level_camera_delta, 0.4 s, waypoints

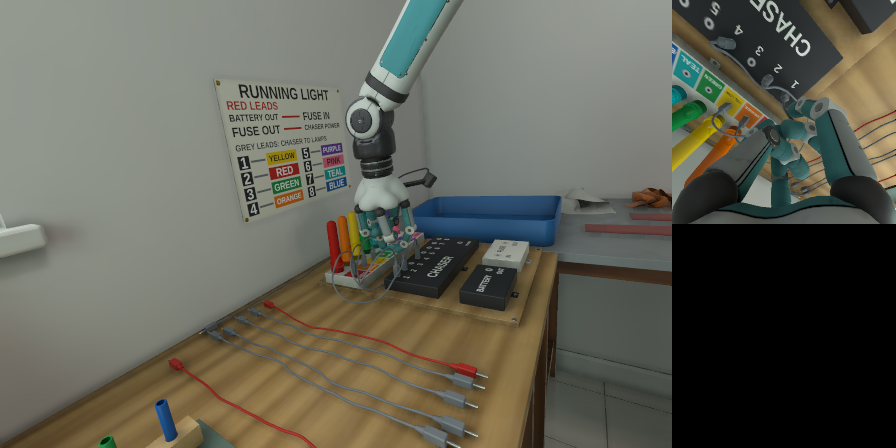R 78 214 620, 5 99 11, -75 11 -65, 19, tips 0 29 98, 20 -6 146, 11 -8 118, 0 -11 116, -19 -7 147. Base. Camera 319, -3 24 97, 99 13 0

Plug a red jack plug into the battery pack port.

R430470490535449489499t500499502i500500499m495499499r509499489l500500500 B500500500
